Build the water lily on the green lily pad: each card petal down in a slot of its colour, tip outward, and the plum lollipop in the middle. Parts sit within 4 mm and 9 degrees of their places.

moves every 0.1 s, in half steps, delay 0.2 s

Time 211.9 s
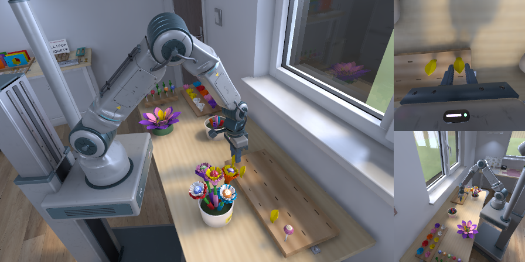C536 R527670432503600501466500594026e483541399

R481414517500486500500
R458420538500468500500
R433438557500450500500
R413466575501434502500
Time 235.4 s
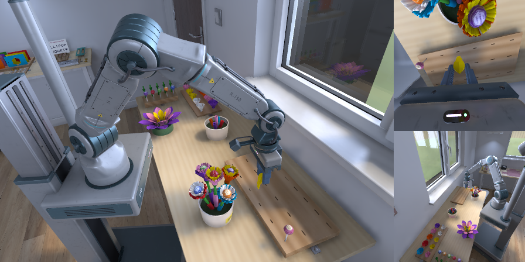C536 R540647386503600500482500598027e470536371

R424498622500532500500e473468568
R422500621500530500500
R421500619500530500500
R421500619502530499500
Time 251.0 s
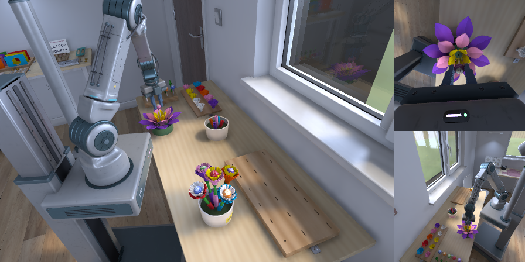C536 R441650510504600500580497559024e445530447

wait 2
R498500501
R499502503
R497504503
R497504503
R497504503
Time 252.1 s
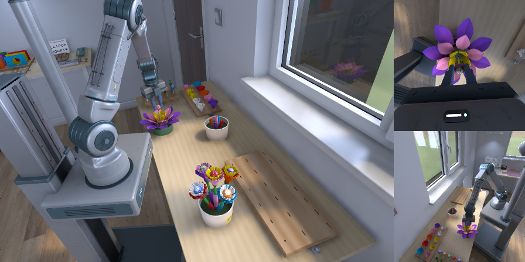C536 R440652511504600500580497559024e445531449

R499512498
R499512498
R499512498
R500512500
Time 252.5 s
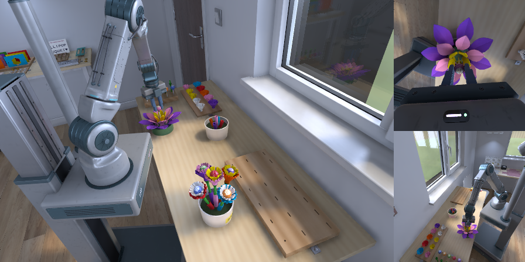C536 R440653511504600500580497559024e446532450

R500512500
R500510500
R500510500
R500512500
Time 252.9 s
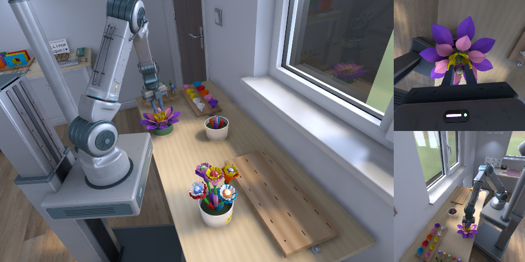C536 R440656511504600500580497559024e446533451

R500512500
R499512498
R499512498
R500512500
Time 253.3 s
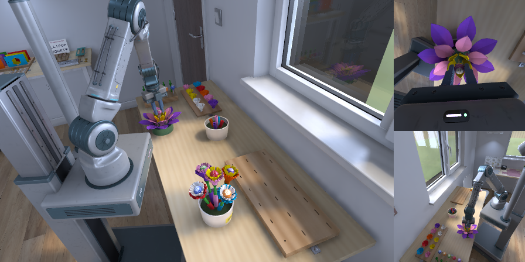C536 R440659511504600500580497559024e446534453

R500510500e493504509
R500510500e490502511
R500510500e489502509
R500508500e492504508
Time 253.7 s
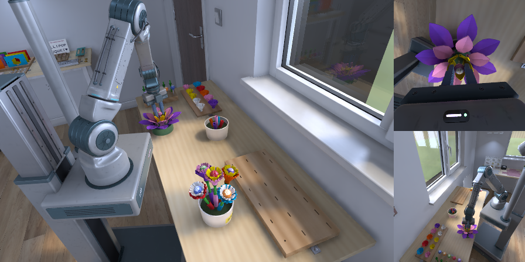C536 R440661511504600500581497559024e446535454

Re497502503
hold
hold
R500500500500500500510
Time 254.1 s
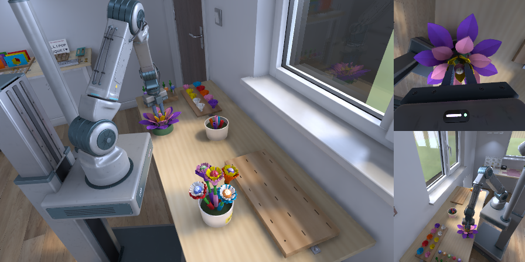C536 R440663511504600500580497559024e444535456

R500500500500500500504
hold
R499498498
R499494498
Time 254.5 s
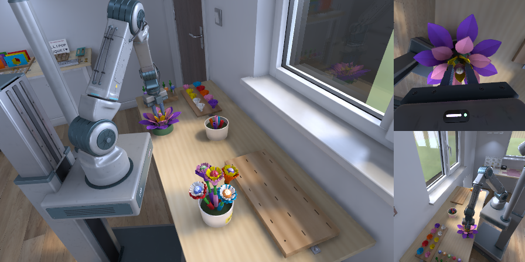C536 R440663511504600500580497559028e444535456

R501482497
R501466497
R500446500
R501430502
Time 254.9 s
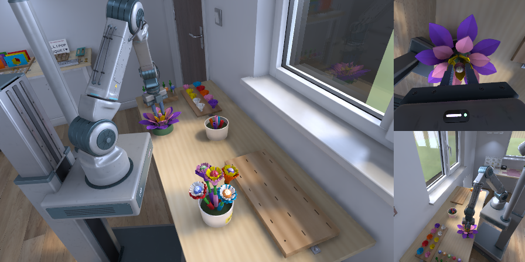C536 R440660511504600500580497559028e444535455

R500418500
R500414500
R498420501
R501434502
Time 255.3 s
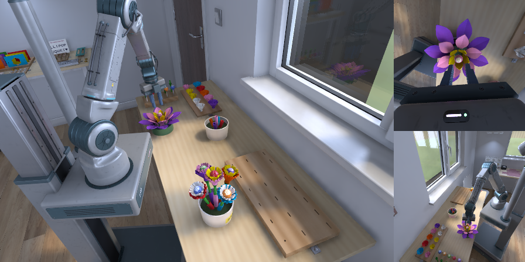C536 R440646511504600500580497559028e442528447

R502456499498500501500
R502476499
R500490500
hold
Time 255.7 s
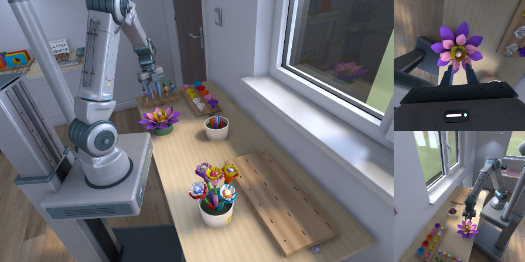C536 R440633511504600500580497559028e438523440

hold
hold
hold
hold
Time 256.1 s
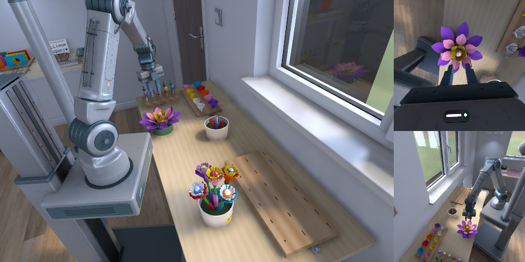C536 R440633511504600500580497559028e438523439

hold
hold
hold
hold
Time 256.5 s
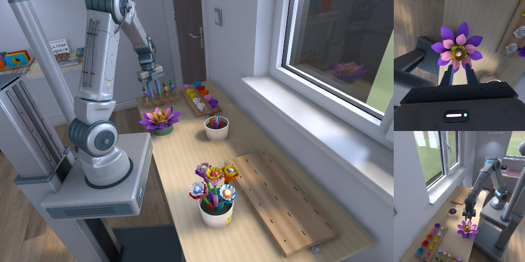C536 R440633511504600500580497559028e438523439

hold
hold
hold
hold
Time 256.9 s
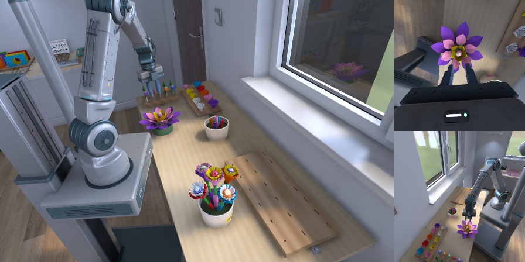C536 R440633511504600500580497559028e438523439

done
